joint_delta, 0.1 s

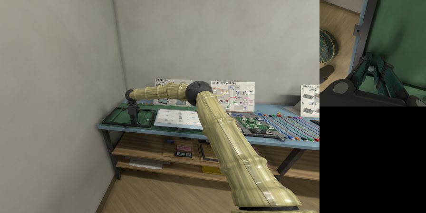R joints 110 6 60 67 -59 -75 -24, 884 94 30, -1 0 -100, 97 -26 -1, 17. Torso joints 486. Base. Head -8 27. Camera 141 -13 544, 88 -12 -46, -13 -99 0

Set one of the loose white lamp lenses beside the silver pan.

R499499500500500500500491 B500500500
